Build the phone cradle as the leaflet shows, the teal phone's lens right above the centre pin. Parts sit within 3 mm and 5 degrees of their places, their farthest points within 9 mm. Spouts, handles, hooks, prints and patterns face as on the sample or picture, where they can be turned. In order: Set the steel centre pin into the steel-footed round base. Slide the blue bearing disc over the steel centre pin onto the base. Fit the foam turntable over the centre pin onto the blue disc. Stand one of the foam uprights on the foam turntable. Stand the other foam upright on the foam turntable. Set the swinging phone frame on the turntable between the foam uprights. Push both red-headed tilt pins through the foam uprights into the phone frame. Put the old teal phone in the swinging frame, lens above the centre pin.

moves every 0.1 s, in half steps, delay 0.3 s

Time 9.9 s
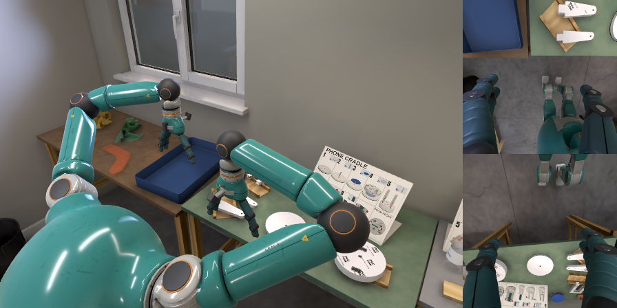C531 R501649408500600501423499563126t500425646i512574647m488574647e552606356 L451643487500600501578501437126t500575645i512426647m488426647e379600492

hold
B504501497
B514502490
B527504480
B541506471
B552507463
B558508458
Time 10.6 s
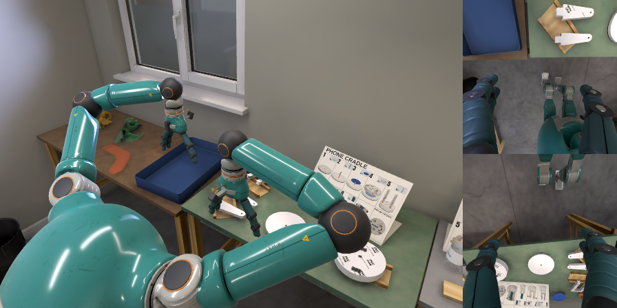C531 R503648409500600501424500565126t500425646i512574647m488574647e553606357 L455643489500600501576501435126t500575645i512426647m488426647e381600494

B561508455
B561508456
B558508458
B551507463
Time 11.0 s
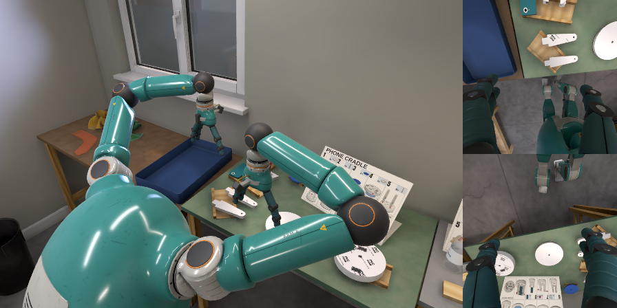C531 R520649419500600501432500573126t500425646i512574647m488574647e563606360 L482643504500600501569501427126t500575645i512426647m488426647e406600515

B542506470
B529504478
B515502488
hold
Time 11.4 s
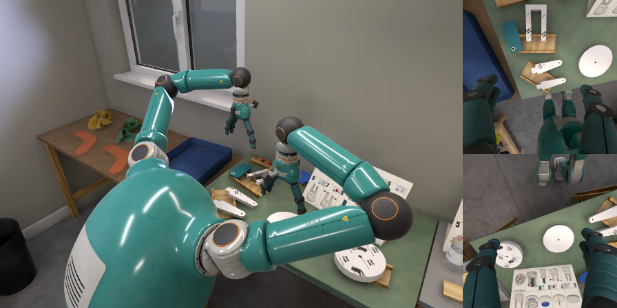C531 R539649427500600500441500581126t500425646i512574647m488574647e575606363 L512644516500600501559501420126t500575645i512426647m488426647e439600536

hold
hold
hold
hold
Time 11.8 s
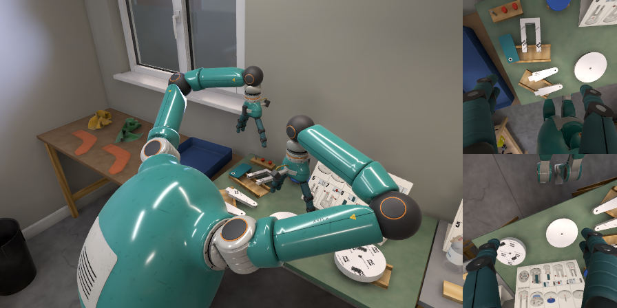C531 R544649428500600501444499583126t500425646i512574647m488574647e579606364 L519643518500600501557501418126t500575645i512426647m488426647e451600543

hold
hold
L501504507500502500500t500496500i500504500m500504500
L502510514499504498500t500488500i500512500m500512500
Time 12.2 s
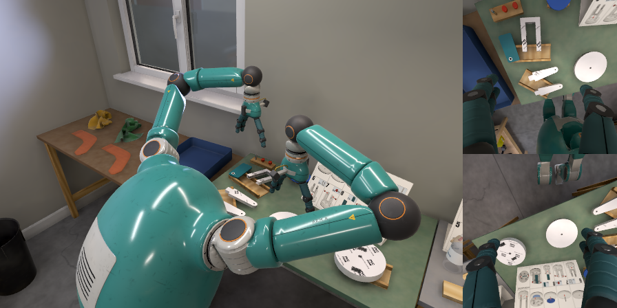C531 R544649427500600501443500582126t500425646i512574647m488574647e579606363 L519643518500600501557501418126t500575645i512426647m488426647e450600542

L503514519499506498500t500488500i500512500m500512500
L501514520499508498500t500490500i500511500m500511500
L504516523499510498500t500493500i500511500m500511500
L504518526497510497500t500494500i500511500m500511500
L504522529497510497500t500495500i500511500m500511500
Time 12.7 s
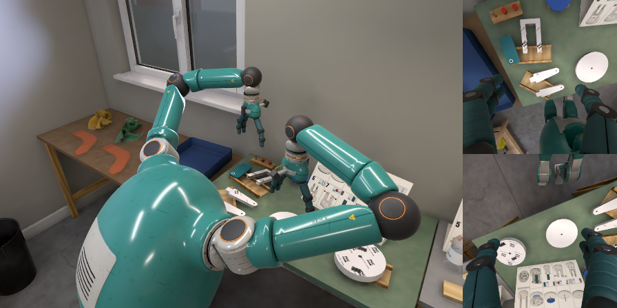C531 R544649427500600501443500582126t500425646i512574647m488574647e579606364 L519645520501600500555500416111t500565646i512437647m488437647e449601543

L505524533497510497500t500494500i500511500m500511500
L504526536499512498500t500493500i500511500m500511500
L506526537499514498500t500492500i500511500m500511500
L504528539497514497500t500491500i500512500m500512500
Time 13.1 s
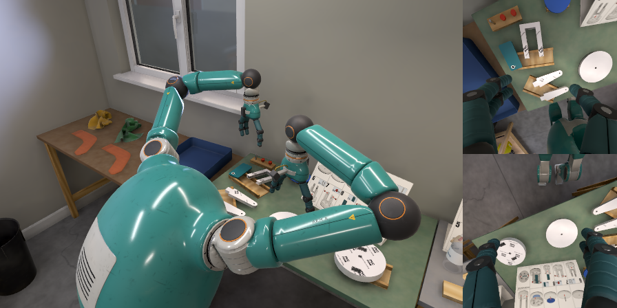C531 R544649427500600501443499582126t500425646i512574647m488574647e579606364 L520649525502600498548498412090t500557646i512449647m488449647e447604545

L504528539499514496500t500491500i500512500m500512500
L506528540500514497500t500491500i500512500m500512500
L506528540500514497500t500491500i500513500m500513500
L506528540500512497500t500489500i500506500m500506500
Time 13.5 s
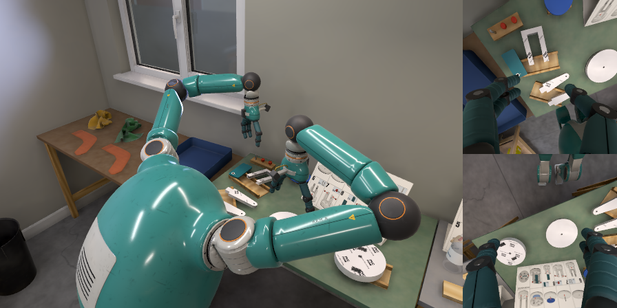C531 R544649427500600501443499582126t500425646i512574647m488574647e579606364 L521655533503600496539495408068t500548646i512462647m488462647e446608547

L506528540500512497500t500488500i500506500m500506500
L504530539502514499500t500487499i500504499m500504499
L506530537502514499500t500496499i500502499m500502499e504506502
L507528539502514499500t500491497i500509497m500509497
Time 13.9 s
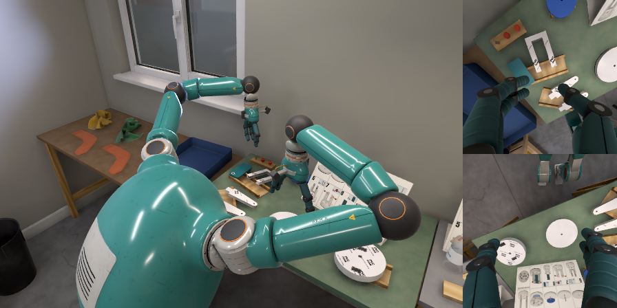C531 R544649427500600501443499582126t500425646i512574647m488574647e579606364 L522661542505600496530494405043t500537646i512476647m488476647e445611548

L507526539502512499500t500496500i500501500m500501500
L504528539502512499500
L504530539502512499500t500500501i500499501m500499501
L506530540502514499500t500488496i500509497m500509497
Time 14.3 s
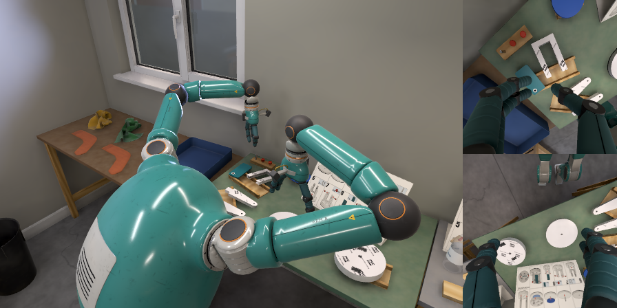C531 R544649427500600501443500582126t500425646i512574647m488574647e579606364 L523667551505600496520495402028t500526645i512480646m488480646e445613549

L506528540503514500500t500498500i500499500m500499500
L506528537503512500500i500497501m500497501
L506528537503512500500
L506528540504514502500
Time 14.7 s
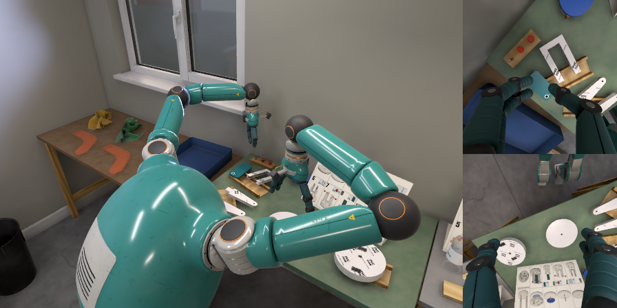C531 R544649427500600501443499582126t500425646i512574647m488574647e579606364 L524673559505600496510495401020t500520645i512483646m488483646e447616549

L506528540503512503500
L506528537501512502500
L506526534503512500500
L506524532504512502500
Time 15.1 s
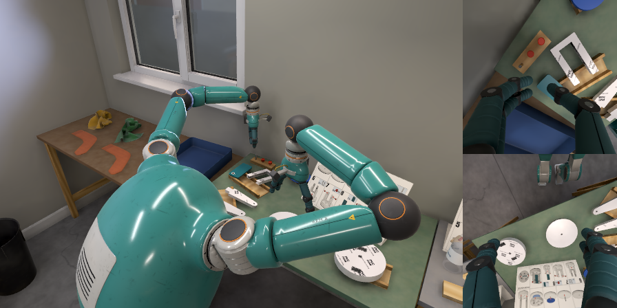C531 R544649427500600501443500582126t500425646i512574647m488574647e579606364 L525679568504600498500498400022t500520645i512481646m488481646e450619550

L504522529503510503500
L504518526503508503500
L504516523501506502500
L503514519501506502500
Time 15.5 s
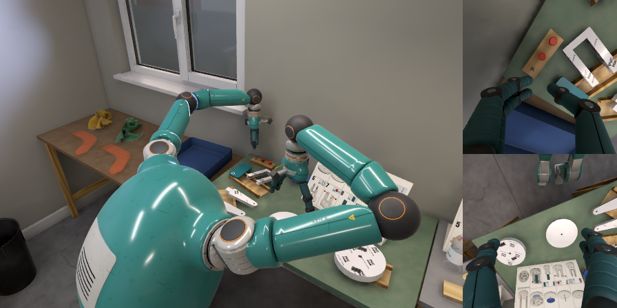C531 R544649427500600501443500582126t500425646i512574647m488574647e579606364 L526685575502600499491499400023t500520645i512480647m488480647e455622550

L503512516501506502500
L501508510
hold
hold
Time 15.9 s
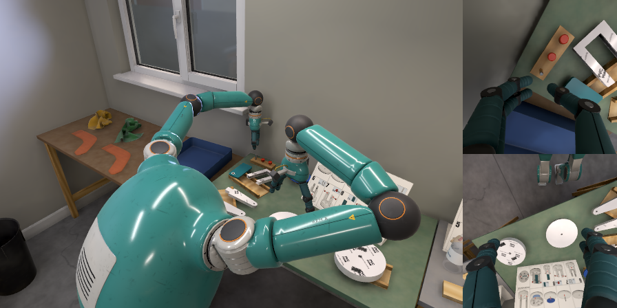C531 R544649427500600501443500582126t500425646i512574647m488574647e579606364 L526689580500600499486499401023t500520645i512480647m488480647e458625550

hold
L501516492503500500500
L500536484
L498548486e497508503
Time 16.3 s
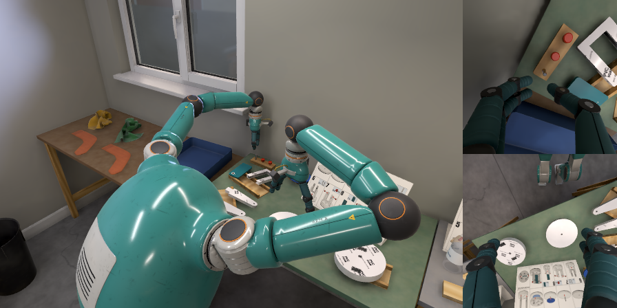C531 R544649427500600501443500582126t500425646i512574647m488574647e579606364 L526690581500600500484500401023t500520645i512480647m488480647e459625549

L499548493
L500542497
L500536500
L500518500
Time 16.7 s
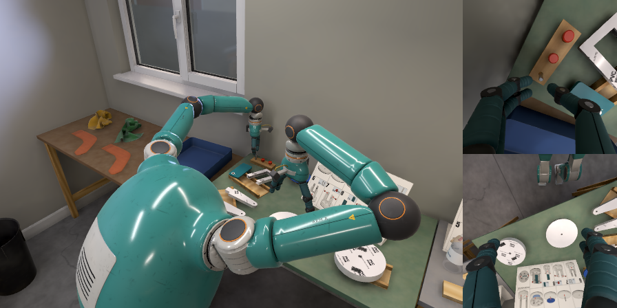C531 R544648427500600501443500582126t500425646i512574647m488574647e579606364 L526697579499600501484501401023t500520645i512480647m488480647e458627550

L500506500
hold
hold
Lt500496500i500504500m500504500
